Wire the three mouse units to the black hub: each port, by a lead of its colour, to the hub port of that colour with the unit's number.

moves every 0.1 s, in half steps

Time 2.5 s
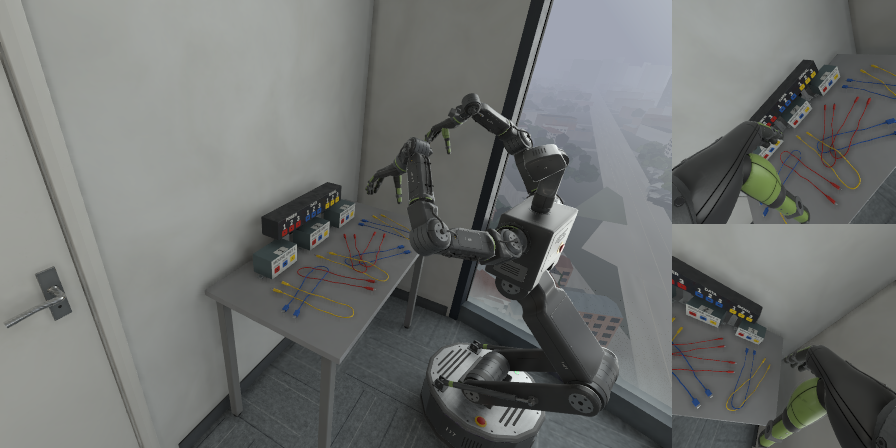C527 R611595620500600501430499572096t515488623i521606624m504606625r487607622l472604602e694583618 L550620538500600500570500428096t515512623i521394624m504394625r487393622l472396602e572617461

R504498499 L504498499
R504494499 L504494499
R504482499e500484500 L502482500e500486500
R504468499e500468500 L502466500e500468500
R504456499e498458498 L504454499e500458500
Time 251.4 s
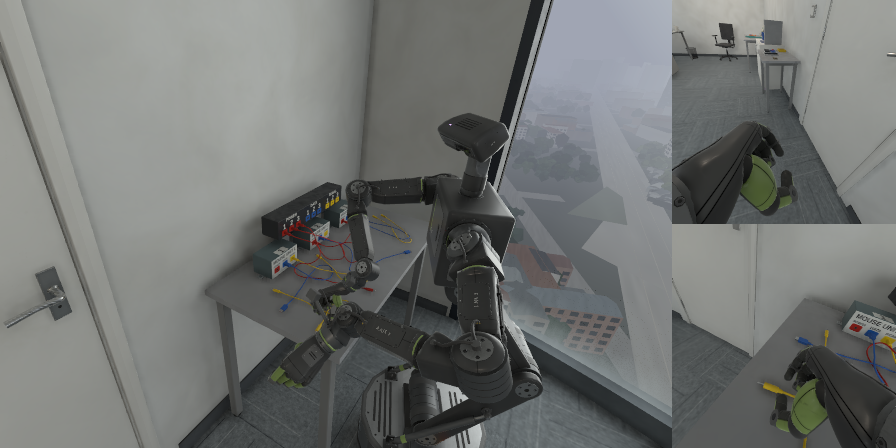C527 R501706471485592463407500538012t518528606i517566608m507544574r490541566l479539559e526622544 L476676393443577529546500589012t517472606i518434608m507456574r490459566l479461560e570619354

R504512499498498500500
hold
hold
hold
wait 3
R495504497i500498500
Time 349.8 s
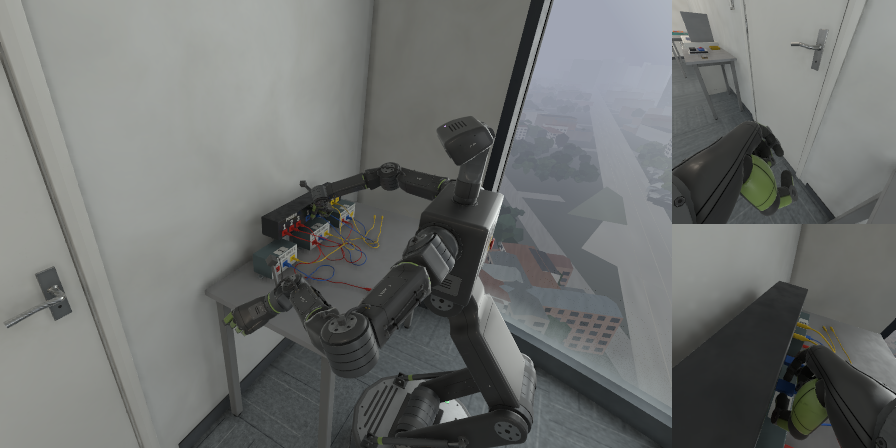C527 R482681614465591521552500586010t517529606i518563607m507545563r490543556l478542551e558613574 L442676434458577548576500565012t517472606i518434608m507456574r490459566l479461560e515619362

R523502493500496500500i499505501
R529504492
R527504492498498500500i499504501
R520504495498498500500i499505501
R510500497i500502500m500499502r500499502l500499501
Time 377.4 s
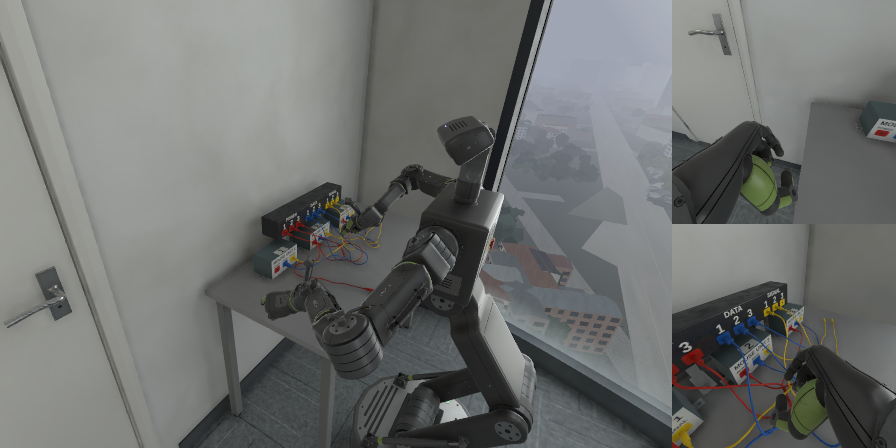C527 R515678572439578514521499598011t518528606i518566608m506543575r490541566l478539560e586619593 L468683458499582558600500502012t517472606i518434608m507456574r490459566l479461560e516620362

R525504474501490508500e509496505 L550512543496536501500
R513502490e503492504 L548510544496536501500
R504500497500498500500e500500500 L548512544496536501500
R502498500 L548510544496536503500
L548510544496536503500
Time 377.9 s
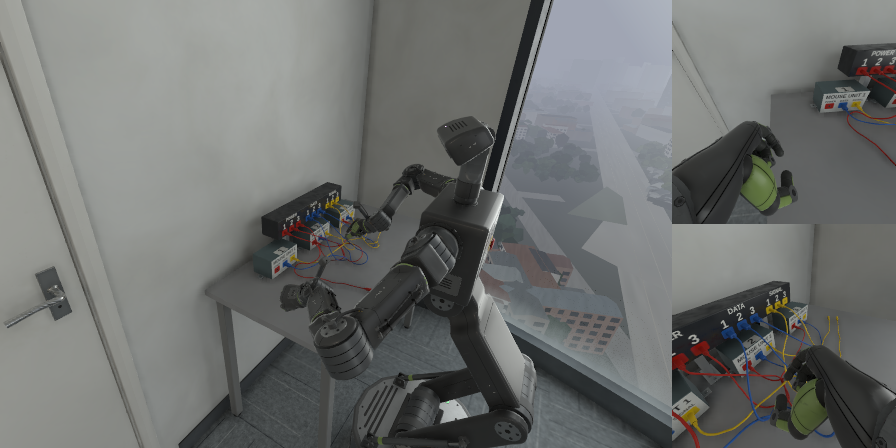C527 R518679568436576511517500599011t518528606i518566608m506543575r490541566l478539560e587619593 L481687470517584552595500468012t517472606i518434608m507456574r490459566l479461560e512625366

L550510543496536501500
L548512544496536503500
L548512544496536503500e472514534
L550510543496536503500
L550510543496536503500
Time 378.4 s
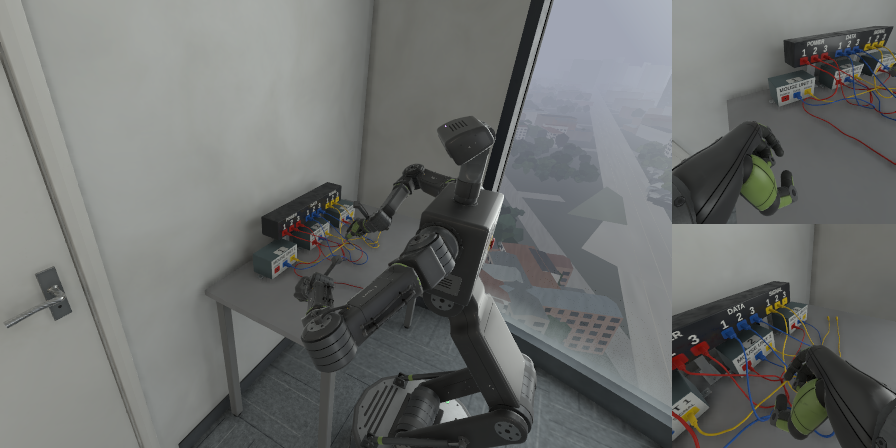C527 R518678568436576511517500599011t518528606i518566608m506543575r490541566l478539560e587619593 L494691482532586540578500438012t517472606i518434608m507456574r490459566l479461560e505630374

L550512543498536502500
L548512544499536504500
L551512545499536504500
L551510545497536505500
L550510543497536505500
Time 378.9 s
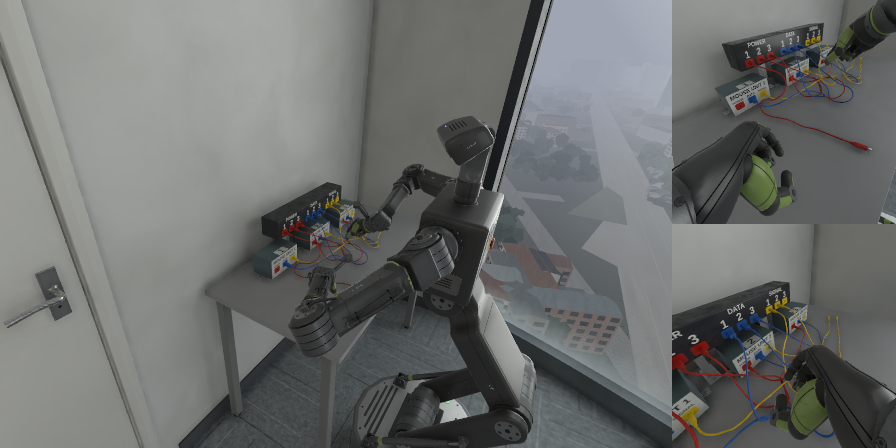C527 R518679568436576511517500599011t518528606i518566608m506543575r490541566l478539560e587619593 L508695495541588525553500415012t517472606i518434608m507456574r490459566l479461560e497635388

L550512543499536504500
L551512545501536504500
L551512545499536504500e476504574
L552512543499536504500
L552510543501536504500
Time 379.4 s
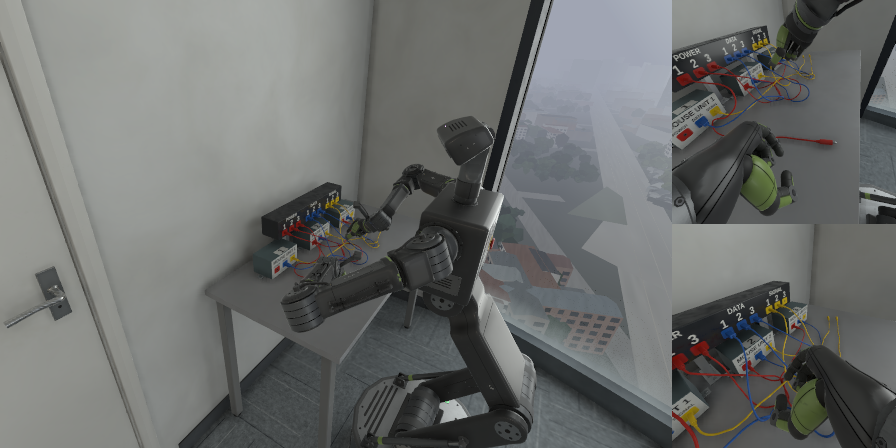C527 R518679568436576511517500599011t518528606i518566608m506543575r490541566l478539560e587619593 L521699507544589509520500402012t517472606i518434608m507456574r490459566l479461560e490637407

L552510543501536504500
L552512543501536504500
L550514543501536504500
L548518540501532504500
L541522535501528504500
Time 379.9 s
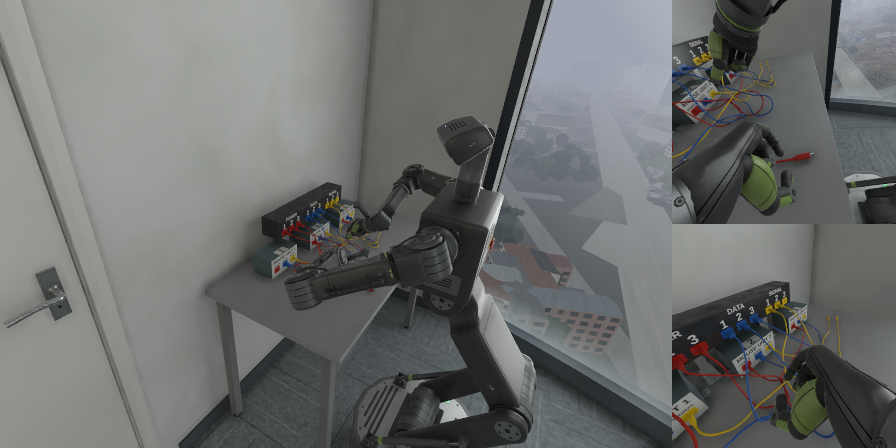C527 R518679569436576511517500599011t518528606i518566608m506543575r490541566l478539560e587619593 L534703519541591494487500401012t517472606i518434608m507456574r490459566l479461560e489641428

L527522520501518504500
L511518509
L504510499
L502502498502500500500
hold
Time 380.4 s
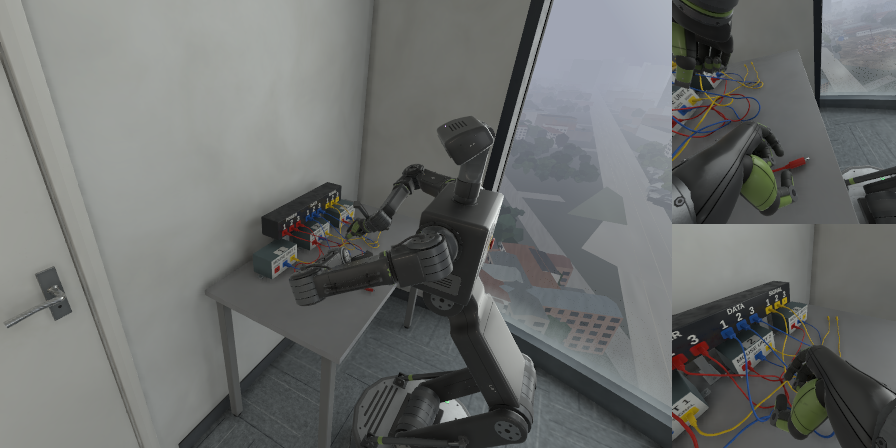C527 R518679568436576511517500599011t518528606i518566608m506543575r490541566l478539560e587619594 L538707522539592491478500402012t517472606i518434608m507456574r490459566l479461560e491644434

L500498498500500500500
hold
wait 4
R499498496
hold
hold
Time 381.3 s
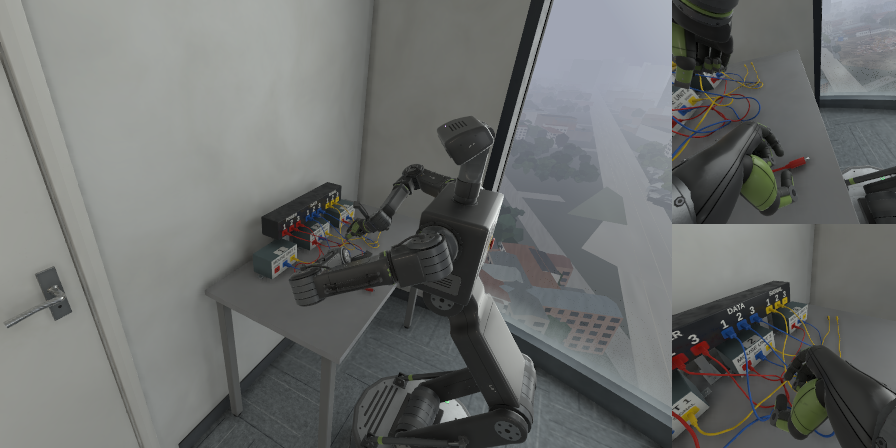C527 R518679568436576511517500599011t518528606i518566608m506543575r490541566l478539560e587619593 L538707522539592491478500402012t517472606i518434608m507456574r490459566l479461560e490644434

hold
L508504499t500498499i500501499
L514512502500502500500t501495498i501504498m500500499r500500498l500499498
L525524503500504500500t500498500i500502500m499500500r499500500l500499500e509512519
L529534504500506500500t500496499i500504499m500500498r500500499l500499499e513516522
L521536503t500502501i500499501m500500501r500500501l501500501
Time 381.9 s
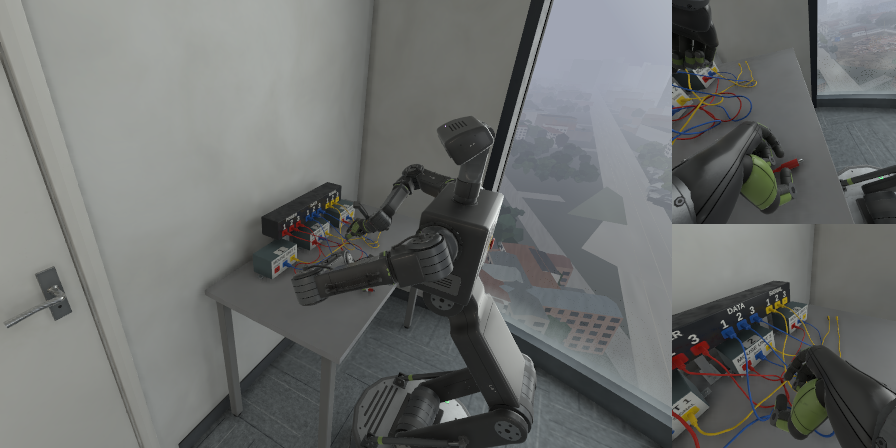C527 R518679568436576511517500599011t518528606i518566608m506543575r490541566l478539560e587619593 L542713523539591490476500403007t518469606i518437607m506456573r490459565l478460559e492647437

L510530501i500499501
L504520497
L500512498
L500506498
Li499499501
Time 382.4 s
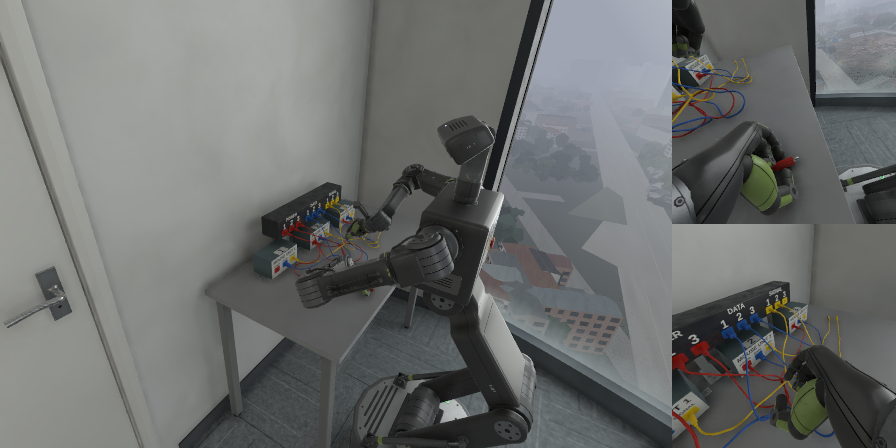C527 R518679568436576511517500599011t518528606i518566608m506543575r490541566l478539560e587619593 L543717523539591490475500403009t518470606i518436607m506456574r490459566l479461559e494649438

Lt499501501
hold
Lt499496501i500504501
L500504498
L499502496i500504501
Lt499497500i501505500
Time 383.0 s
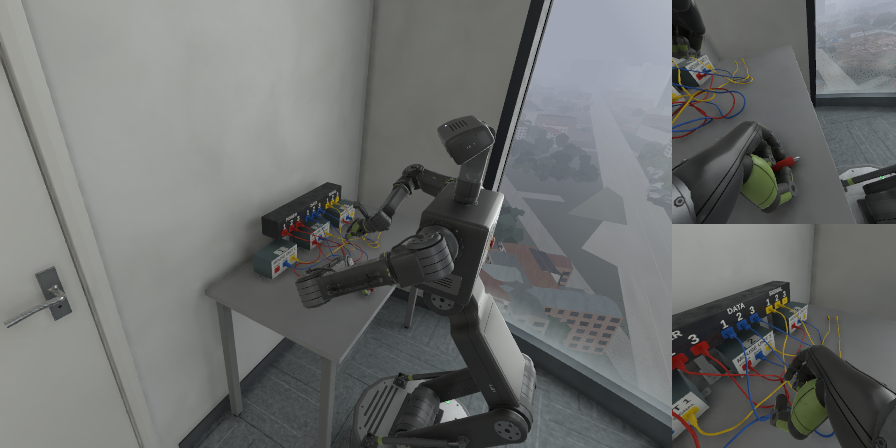C527 R518679568436576511517500599011t518528606i518566608m506543575r490541566l478539560e587619593 L543717524539591490475500403004t518467606i518440608m506456574r490459566l479461559e494649438

Li501505500
Lt499498500i500505500
L501502496t499501499i500501499
L502498498t500497498i501503498m500500498r500500498l500500498
L502492498t500493496i501506496m500500497r500500497
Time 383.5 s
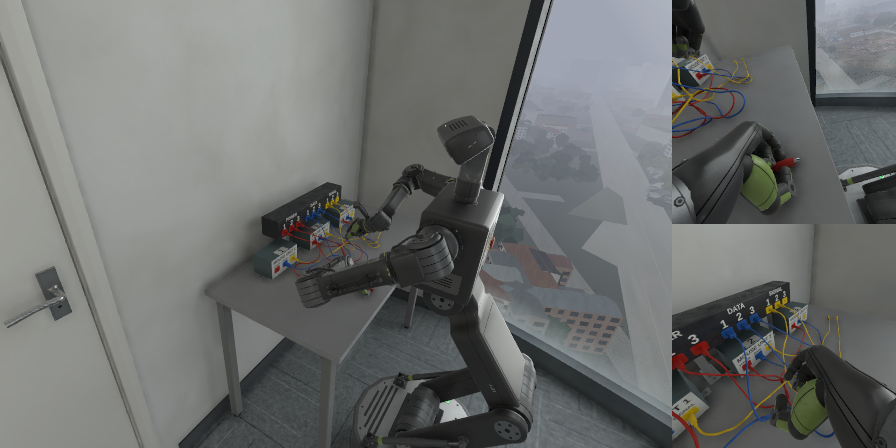C527 R518679568436576511517500599011t518528606i518566608m506543575r490541566l478539560e587619593 L543717524539591489475499403001t518466606i519443607m507456573r490459565l479461558e494649438

L500472500500498498500t501494497i501505497m500500497l500500497
L498452500502494498500t500496499i500504499m500500497r500500497
L492436499499490494500t500498499i500503499m500500497r500500497l501500498
L486428500499486492500m500500497l501499498e480464487
L488442500499488494500m500500497r500500497l500499498
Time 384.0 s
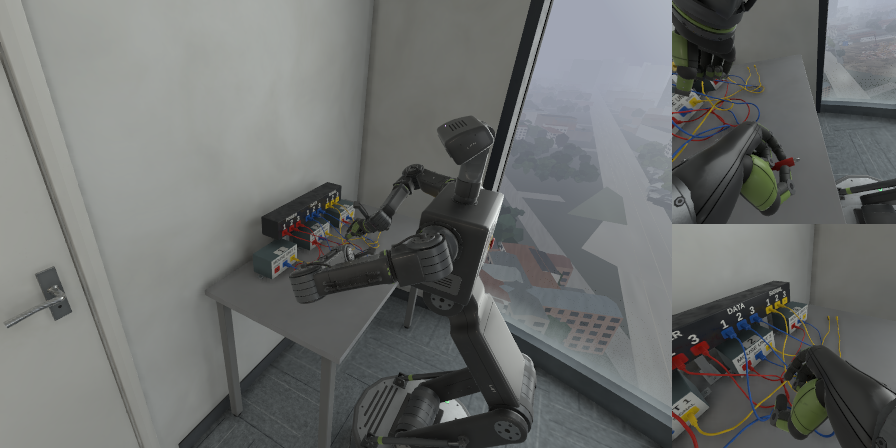C527 R518679568436576511517500599011t518528606i518566608m506543575r490541566l478539560e587619593 L541703524544590493483500401001t518465606i518443608m507456568r490460561l479460555e490643435

L494464499499494496500m500500497l500500498
L498484498m500500497r500499498l500500498
hold
L502498500
Lm500499499r499499499l500499499
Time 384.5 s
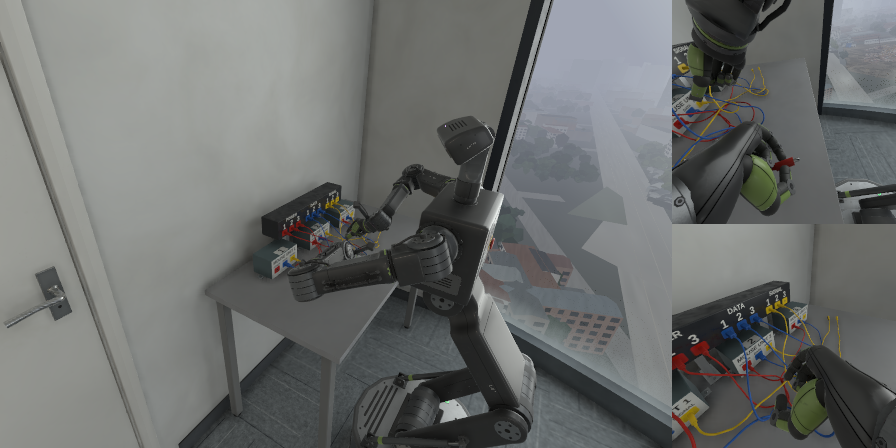C527 R518679568436576511517500599011t518528606i518566608m506543575r490541566l478539560e587619593 L541700524545589493485500401001t518465606i518443608m507456565r490459558l479460553e489641434

L502498498 B500499500
B500491500
L502498498 B500478501
B500466502
B500463501
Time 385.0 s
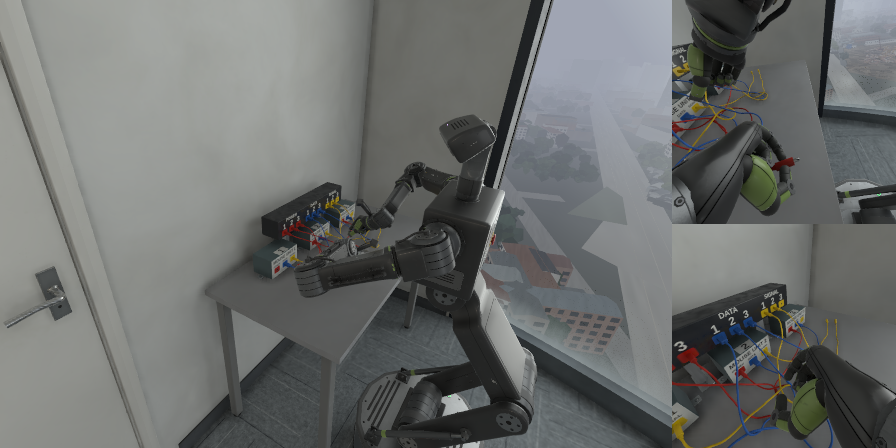C527 R522679577436576511516500599011t518528606i518566608m506543575r490541566l478539560e591619601 L545700533545589494485501401001t518465606i518443608m507455564r490458558l478459552e494641441

B500468500
B500482500
hold
L492496485502498498500
hold
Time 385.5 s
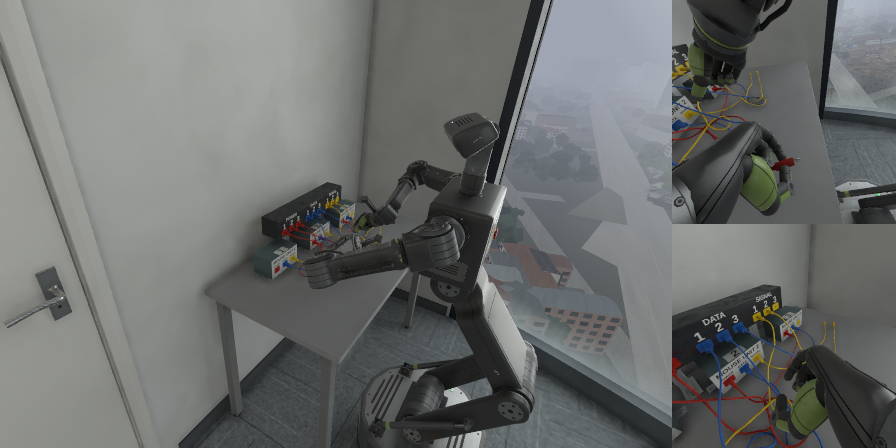C527 R525678581436576511516500599011t518528606i518566608m506543575r490541566l478539560e594619608 L548699538546589494486501401001t518465606i518443608m507455564r490458558l478459552e498641448

hold
hold
hold
hold
hold
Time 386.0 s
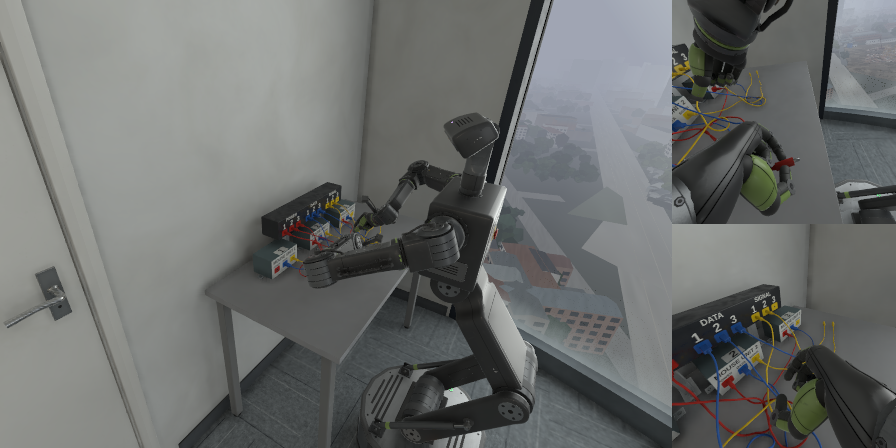C527 R526679583436576511516500599011t518528606i518566608m506543575r490541566l478539560e595619608 L549700539545589494486500401001t518465606i518443608m507455564r490458558l478459552e498641448

hold
hold
Lt501498499i501504498
R502498500
L498498498500496500500
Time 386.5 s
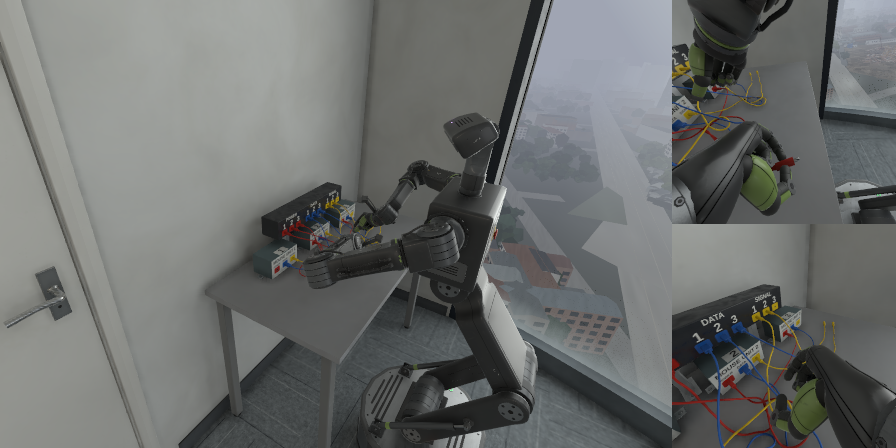C527 R526679583436576511516500599011t518528606i518566608m506543575r490541566l478539560e595619608 L549700539545589494486500401001t518465606i519443608m507455564r490458558l478459552e498641448

L494498497500492500500
L485498494500484500500
L477498493498476500500
L469500494496468501500
L467498494498466500500
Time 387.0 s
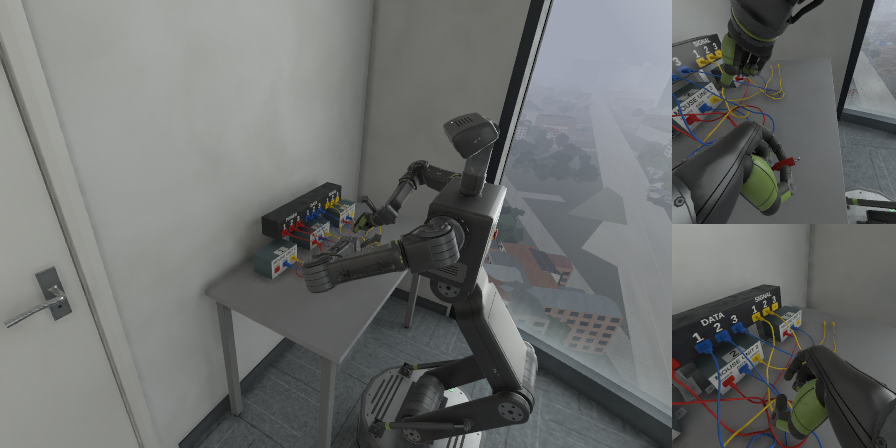C527 R526679583436576511516500599011t518528606i518566608m506543575r490541566l478539560e595619608 L543700538546589502508498400001t519466606i519443608m507455564r490458558l478459552e497641443

L467498493498466500500
L467500493496466501500
L467500493496464501500
L467500493496464501500
L469498494498464500500
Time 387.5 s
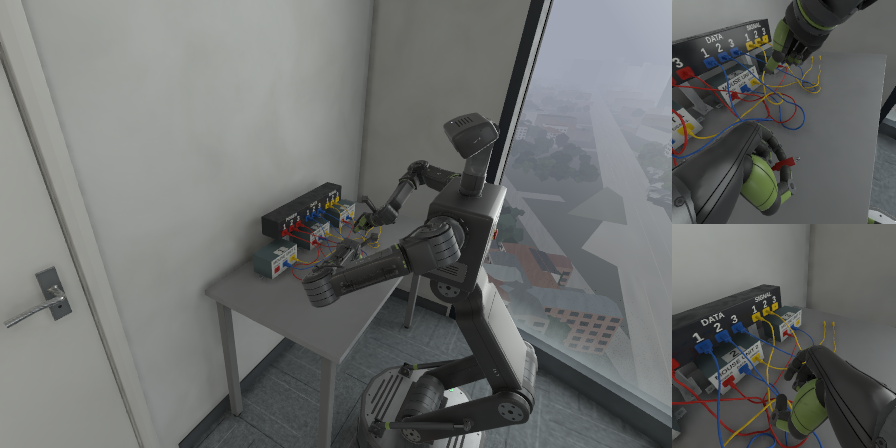C527 R526679583436576511516500599011t518528606i518566608m506543575r490541566l478539560e595619608 L533700536543589514540495408001t519466606i519443608m507455564r490458558l478459552e499645435

L467498494498464500500e507514481
L467500493498466500500
L467500494498466498500
L469500494496464499500
L467498494496464501500
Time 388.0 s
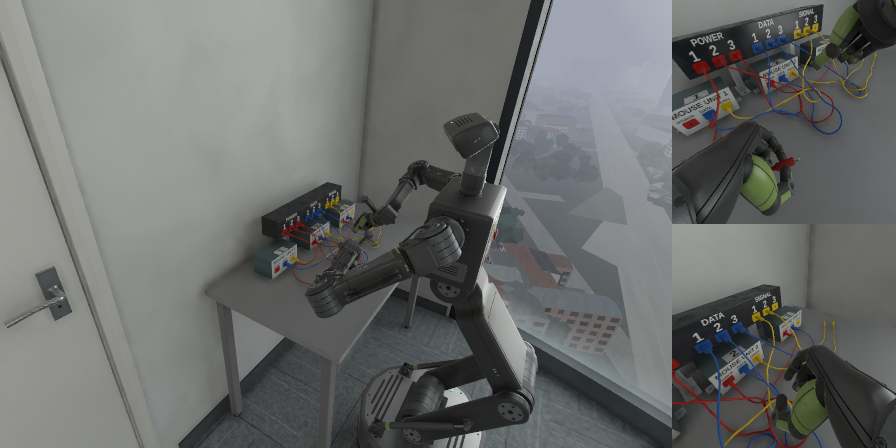C527 R526679583436576511516500599011t518528606i518566608m506543575r490541566l478539560e595619608 L523700535537589525568493427001t519466606i519443608m507455564r490458558l478459552e502650431

L469498494498466498500
L469500494498466498500
L467500494498464498500
L469500494498464498500
L469500494498466498500e503508508
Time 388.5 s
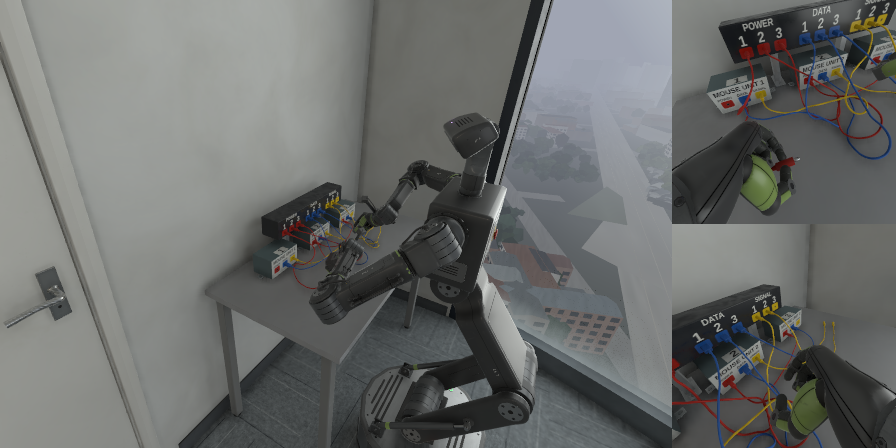C527 R526679583436576511516500599011t518528606i518566608m506543575r490541566l478539560e595619608 L514700534528589535588490454001t519466606i519443608m507455564r490458558l478459552e505654430

L469498494498466498500e501504510
L467498494498466498500
L469500494498466498500
L469500494498464498500
L469498496498464498500
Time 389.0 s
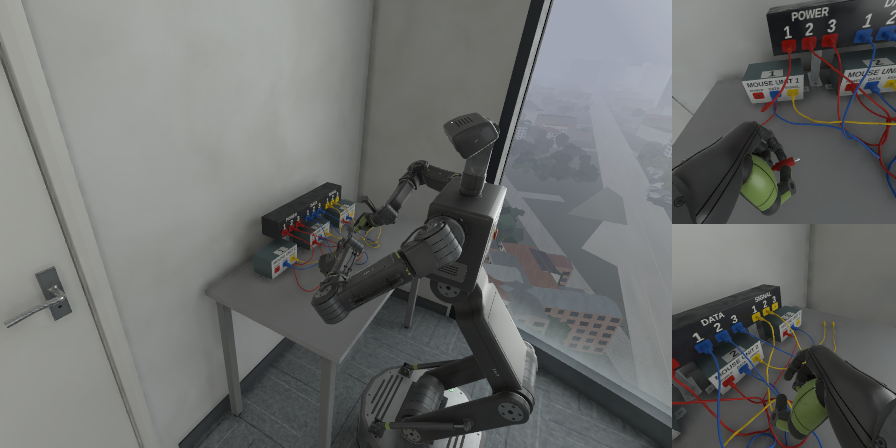C527 R526679583436576511516500599011t518528606i518566608m506543575r490541566l478539560e595619608 L504701533518590541598487485001t519466606i519443608m507455564r490458558l478459552e506657433

L469500496498466498500
L469500494500466498500
L467498494500466498500e503504520
L467498494500464498500e501502524
L469498496499464496500
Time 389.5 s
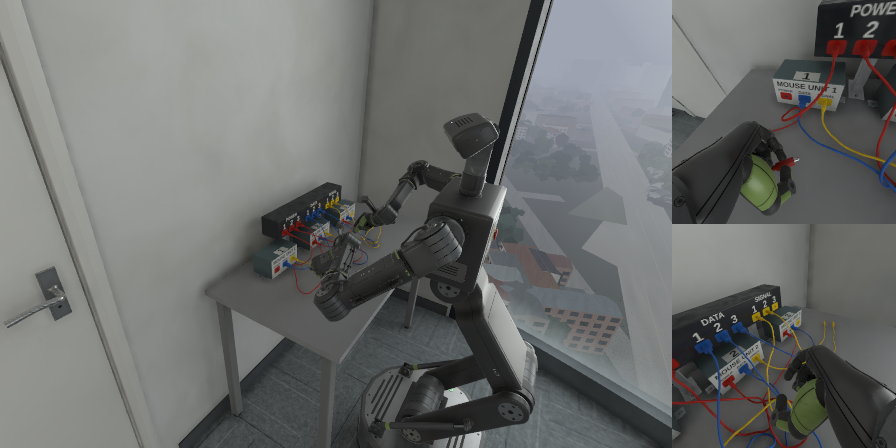C527 R526679583436576511516500599011t518528606i518566608m506543575r490541566l478539560e595619608 L495701531506590544597485518001t519466606i519443608m507455564r490458558l478459552e507659438

L469500496499466496500
L469500496500466498500
L469500494500464498500
L469498496500464498500
L467498496500466498500
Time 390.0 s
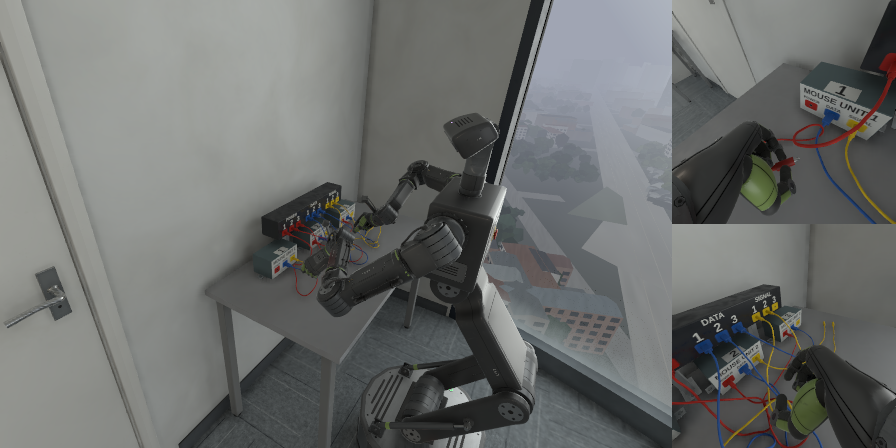C527 R526679583436576511516500599011t518528606i518566608m506543575r490541566l478539560e595619608 L486701530493590544585482549001t519466606i519443608m507455564r490458558l478459552e509661445

L467498496502466498500e502498528
L469498496502466498500e502496528
L467500494502464498500
L465500497502464498500
L462504499502466498500
